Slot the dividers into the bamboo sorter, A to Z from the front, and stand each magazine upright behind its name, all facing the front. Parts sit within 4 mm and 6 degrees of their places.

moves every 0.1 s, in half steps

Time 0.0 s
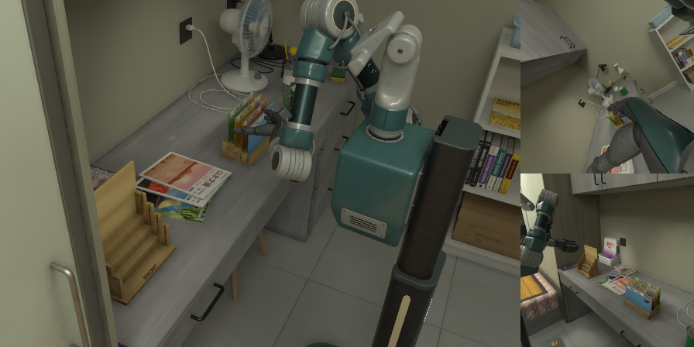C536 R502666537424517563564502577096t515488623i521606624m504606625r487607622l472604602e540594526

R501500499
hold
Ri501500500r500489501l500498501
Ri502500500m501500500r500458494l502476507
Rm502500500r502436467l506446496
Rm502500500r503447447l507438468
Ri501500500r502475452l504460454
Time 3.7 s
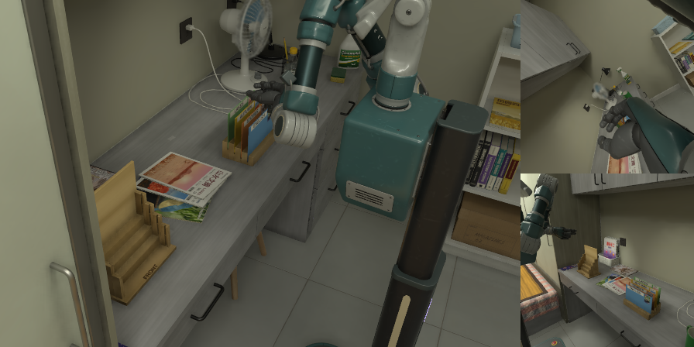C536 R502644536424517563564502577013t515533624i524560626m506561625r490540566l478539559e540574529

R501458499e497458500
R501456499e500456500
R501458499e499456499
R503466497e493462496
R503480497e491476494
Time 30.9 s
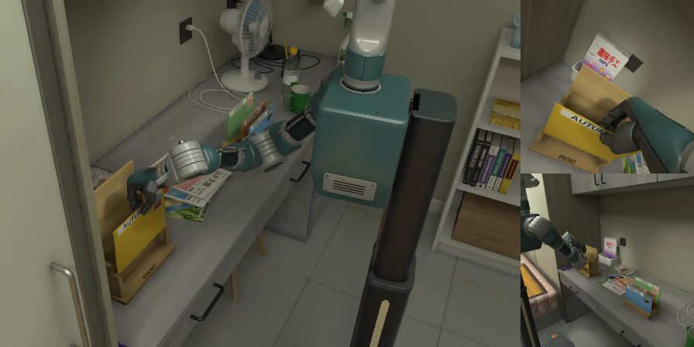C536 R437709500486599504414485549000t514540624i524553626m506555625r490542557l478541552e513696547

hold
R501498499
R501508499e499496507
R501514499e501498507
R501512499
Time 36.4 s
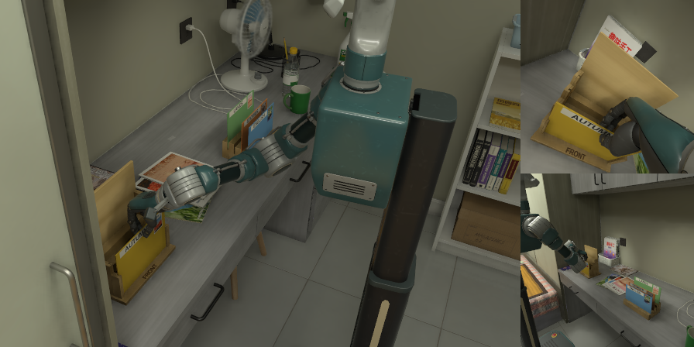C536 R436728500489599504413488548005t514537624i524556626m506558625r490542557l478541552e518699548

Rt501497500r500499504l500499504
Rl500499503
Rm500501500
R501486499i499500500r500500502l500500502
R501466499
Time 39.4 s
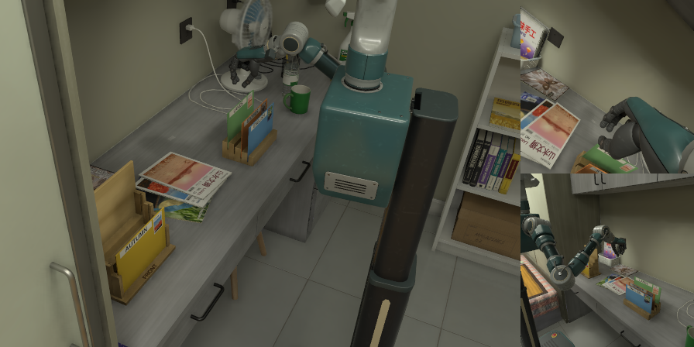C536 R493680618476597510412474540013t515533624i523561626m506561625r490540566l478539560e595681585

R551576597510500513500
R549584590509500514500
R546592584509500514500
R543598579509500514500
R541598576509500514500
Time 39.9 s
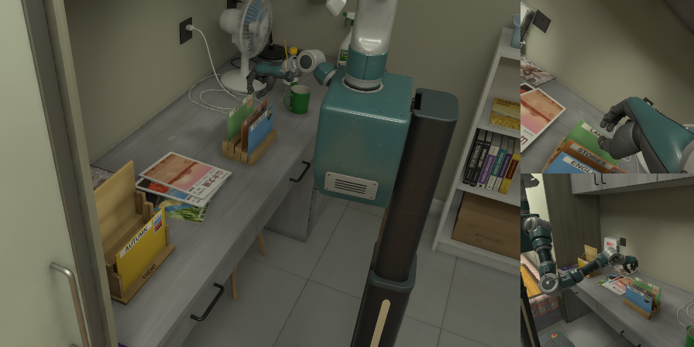C536 R504701641465592515416462537013t515533624i523561626m506561625r490540566l478539560e600690573

R539592572507500513500
R532574556507500510500
R522552538507500507500
R510526518
hold
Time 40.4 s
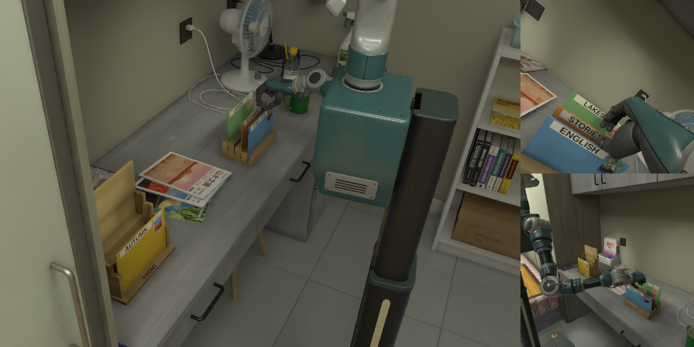C536 R511718655457588519419453535013t515533624i523561626m506561625r490540566l478539560e596694570

R500498497
hold
hold
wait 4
R499496499
hold
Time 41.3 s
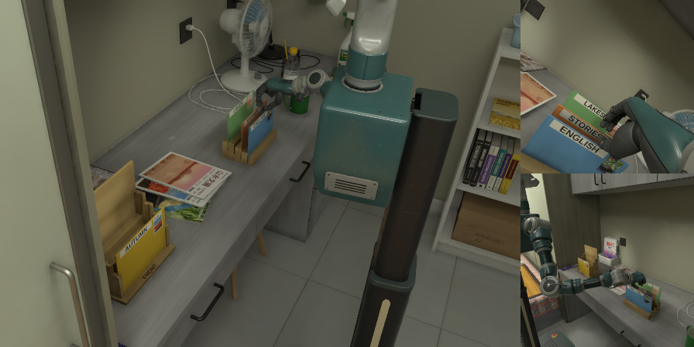C536 R510718655457588519419453535013t515533624i523561626m506561625r490540566l478539560e596694570

hold
hold
R500516494
R500534494497500500500
R500542494
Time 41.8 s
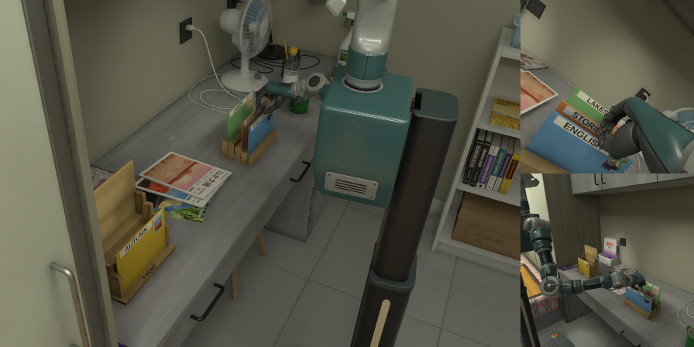C536 R510722654458589518419454535013t515533624i523561626m506561625r490540566l478539560e595695570

R500536497t500502500i500497500m500498500
R500532497t500504500i500494500m500496500
R500528497m500496500
R500518497t500504500i500494499m500495500
Rt500504500i500494499m500496500
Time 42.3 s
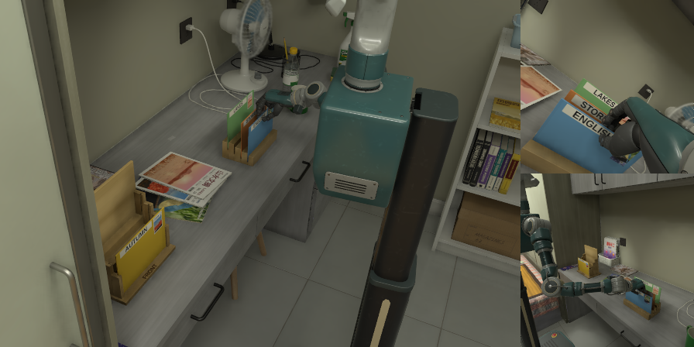C536 R510729654457589518419454535004t515537624i524554626m506556625r490540566l478539560e593697568

Rt500500501i500497500m500495500
Rt500499500i500499500m500495500
Rt501504499i499498499m500499500
Rt501509497i499496498m500499498r500500498l501500498
R500498497500500497500t501512496i499495498m500498498r500500497
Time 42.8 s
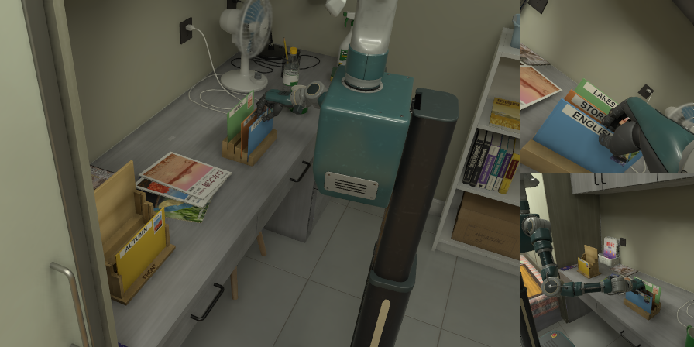C536 R510729654458589518419454536001t515538624i524554626m506554625r490540565l479539559e593697568

R499492499499500496500t501510497l501501497
R497482500497500492500t501508497r500500497
R497476500494500486500t501508498r500500497l501500497
R496466499493498479500t501507498l500500498
R494456500488498475500r500500497l500500498
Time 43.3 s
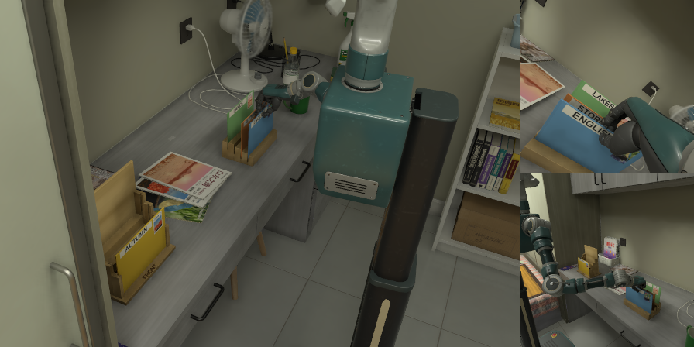C536 R510724654469594514414466537000t515538624i524553625m507554625r490540561l479540555e595692573

R494438500488500475500l500500498
R496426499488500478500
R496408499493500482500i499496499r500501498l500501498
R497392497496500487500i499497499
R494380492497500494500
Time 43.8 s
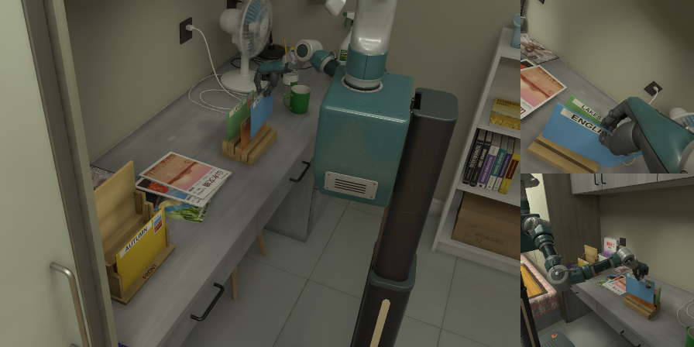C536 R510703655485599507410483540000t515538624i524552625m507553625r490541558l479541552e597679586

R491376483r499501499l500501499
R483386466r499502499
R473402451501498501500
R461428431503498506500e502484510
R451450416503500508500
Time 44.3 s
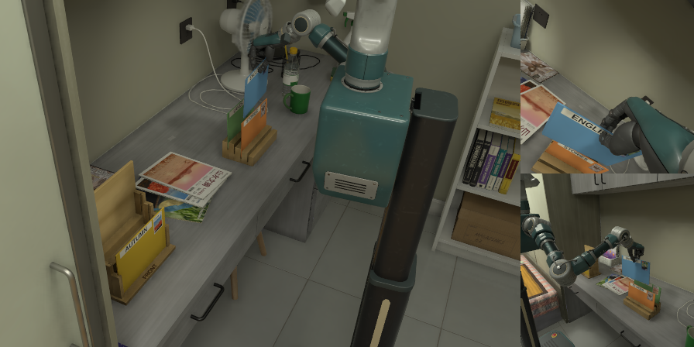C536 R503679644483598508410481539000t515538624i523552625m507553625r490543557l478541552e597671592

R444476400503500508500
R436494390503500508500
R434506385504500507500
R434510382504500507500
R435512381503500506500
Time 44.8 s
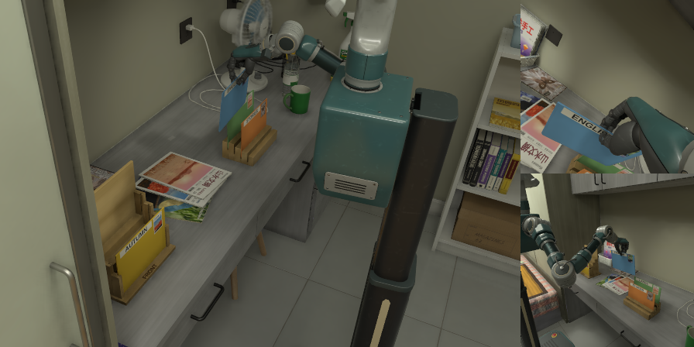C536 R487679616477597512411474539000t515538624i523552625m507553625r490543557l478541552e595673591

R436510379500500506500
R438506378
R439504376499500499500
R443500378e417486534
R445500379497500494500e393512518
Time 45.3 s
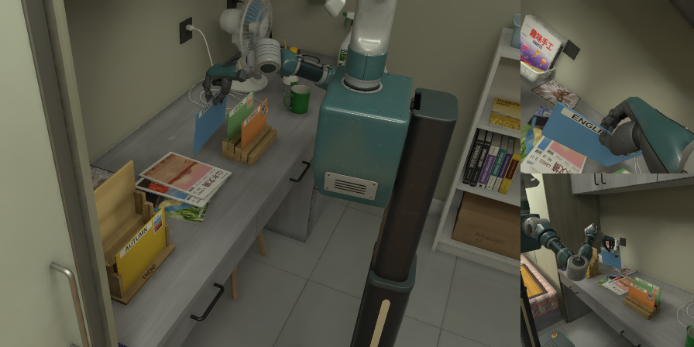C536 R472680586476596512412473539000t515538624i523552625m507553625r490543557l478541552e580671598

R448500376496498493500e373544493
R445498373496498493500
R446498372496498493500
R446498372496500493500
R448502373496500493500
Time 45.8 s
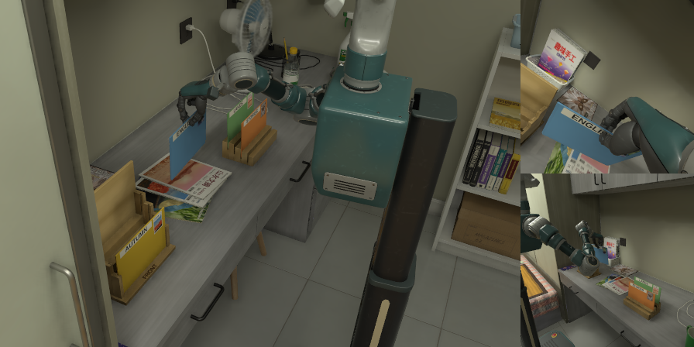C536 R459681556482598509411480540000t515538624i523552625m507553625r490543557l478541552e544683590

R446506375497498494500
R446512378497498494500
R446516378i500498500
R445518379
R446520380500500500500
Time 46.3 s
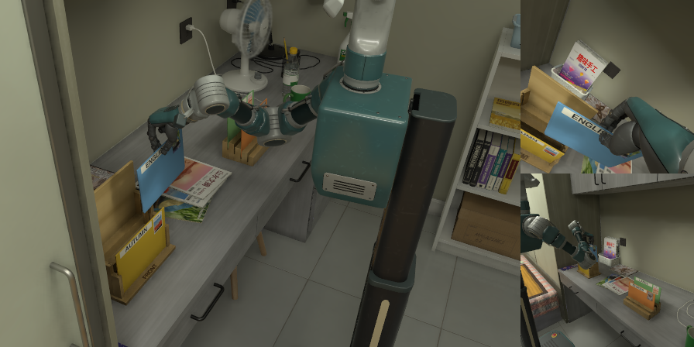C536 R445684525485599508410483540000t515538624i524553626m507553625r490543557l478541552e517688568

R448520387t500508498i499496499m499497499e437498419
R452520397
R461516417500500500500
R471514432
R481508454
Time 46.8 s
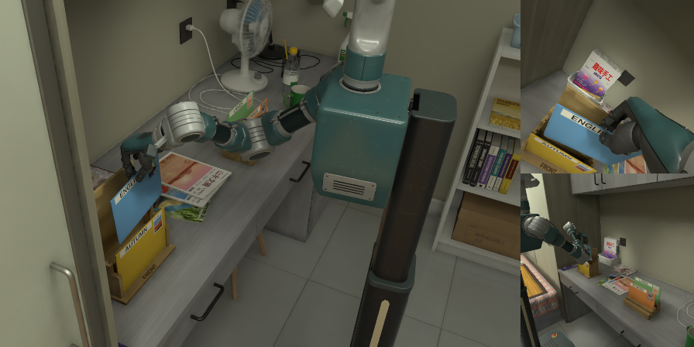C536 R434689504486599508410484540000t514538625i524552626m506554625r490543557l478541552e505688550

R488504469
R496502484
hold
hold
R501498499
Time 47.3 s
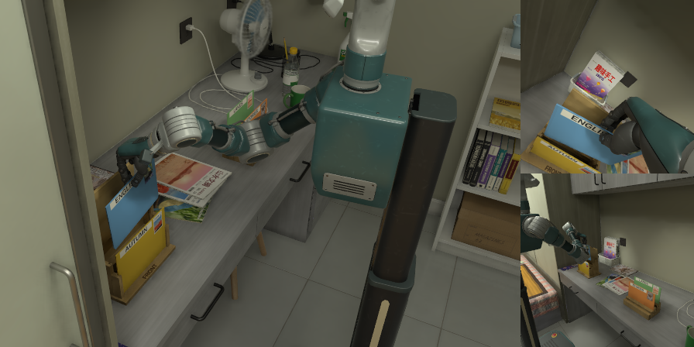C536 R433690501485599508410484540000t514538625i524552626m506554625r490543557l478541552e503688546

hold
hold
hold
hold
hold
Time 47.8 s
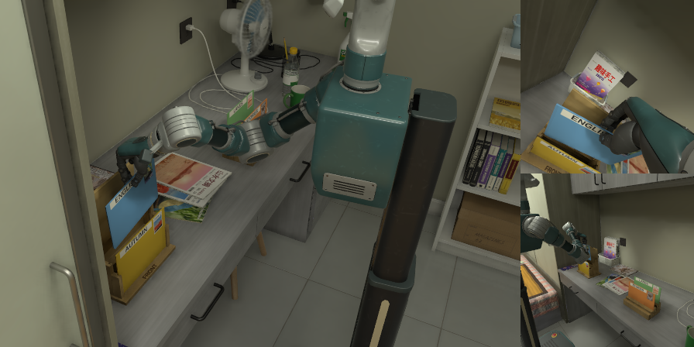C536 R433690501485599508410484540000t514539625i524552626m506554625r490543557l478541552e503688547

R503500497
hold
hold
hold
R500514500499502501500
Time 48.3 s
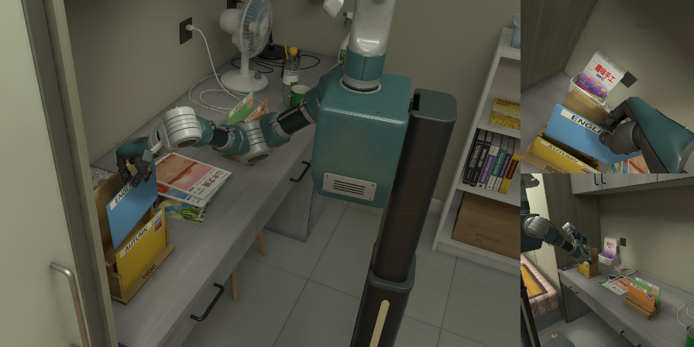C536 R433690501485599508410483540000t514539625i524552626m506554625r490543557l478541552e503688547

R499528501496504501500
R497538503494506503500
R496536504494506503500
R494536503494506503500e516512507
R494532503494506503500
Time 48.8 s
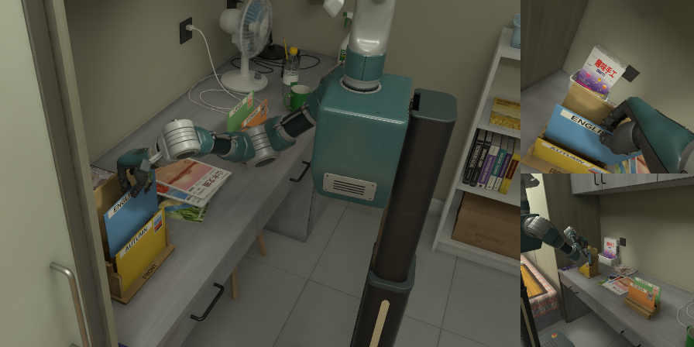C536 R431699502484599504412484545000t514538625i524552626m506554625r490543557l478541552e508692547

R499522501
R501508499
hold
hold
hold
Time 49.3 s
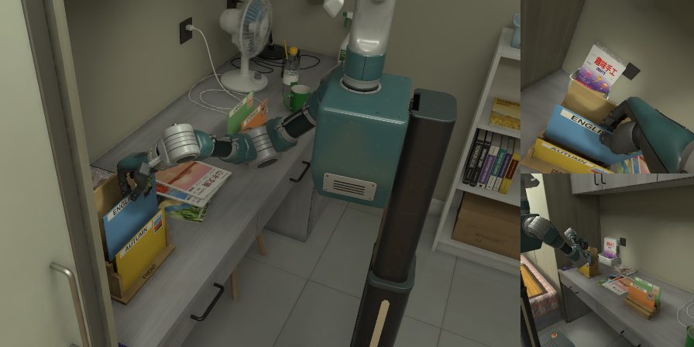C536 R431701502483599503413484546000t514538625i524552626m506554625r490543557l478541552e509693548

hold
hold
R500504497
R500510497499500501500
R500516497
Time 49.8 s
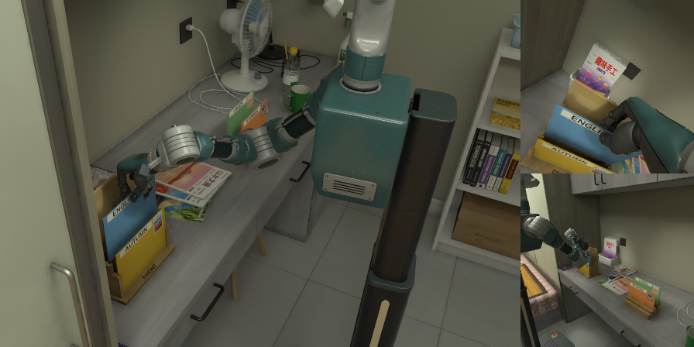C536 R431702502483598502413484546000t514538625i524552626m506554625r490543557l478541552e510693548

R501516499
hold
Rt502507498i499496498
hold
hold
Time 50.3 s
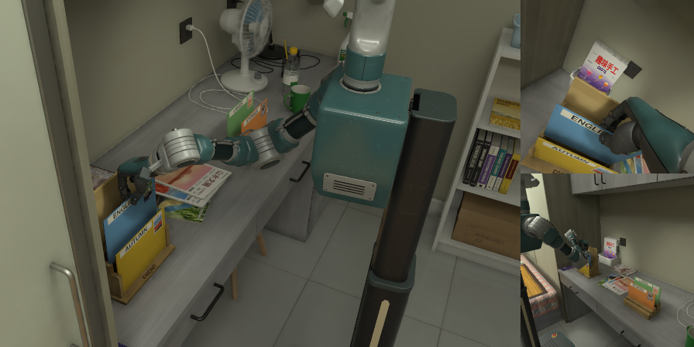C536 R431704502483598502413484546000t515538625i524552626m506553625r490543557l478541552e511694548

hold
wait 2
R501520499
R501542499
R501560499
R501560499
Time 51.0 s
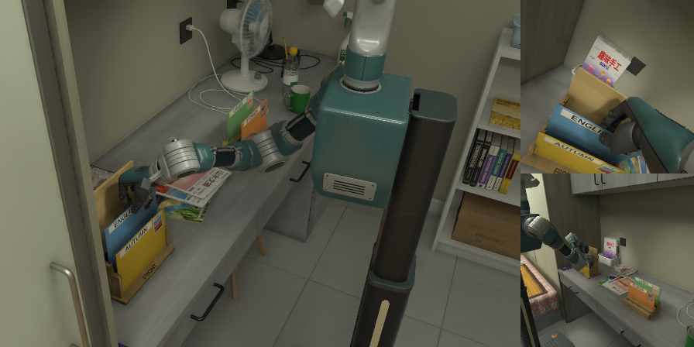C536 R431713503483598502413484546000t515538625i524552626m506553625r490543557l478541552e514696548

R503558500e520512505
R503550500e516508507
R501530499
hold
hold
hold
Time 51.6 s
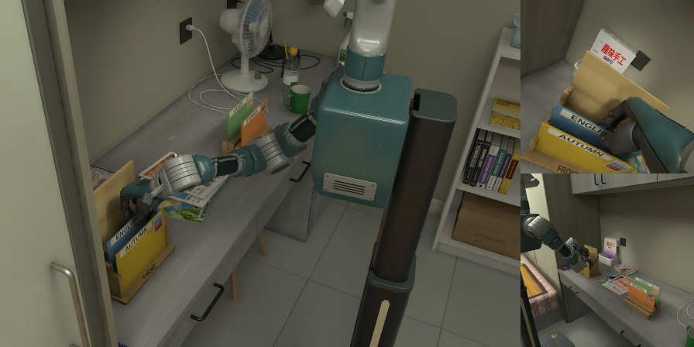C536 R431721503483598502413484546000t515539625i524552626m506553625r490543557l478541552e517698549

hold
hold
Rt500508498
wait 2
Rt500504498i499498499m500499499
Rt501500500i500499500m500499500
Rt500499500i500501500m500501500
Rt500498500i500502500m500502500
Rt500498500i500503500m500503500
Rt500497500i500503500m500503500
Rt500496500i500506500m500504500r500500502l500499502
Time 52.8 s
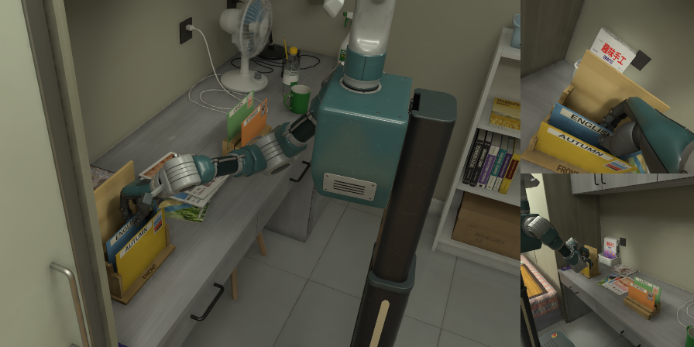C536 R431721503483598502413484546006t515535625i524556626m506557625r490543557l478541552e517698549

Rt500497500r500500504l501497503
Rt500499500m500503500r500498506l501498505
Rr500500504
R501488499r500497504
R501466499r500499503l500500502
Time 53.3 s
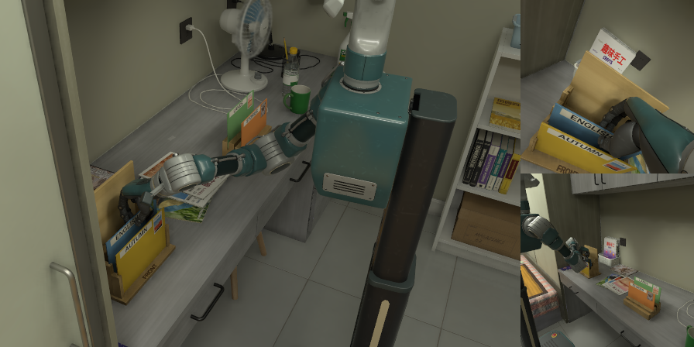C536 R431720503483598502413484546012t515533625i524560626m506561625r490541564l479539557e517698549

R506440506t500499500r500499503
R513420518l500500502
R523412542500500497500e489478537
R536410566e499474555
R546412584500498497500l501500501e509474568
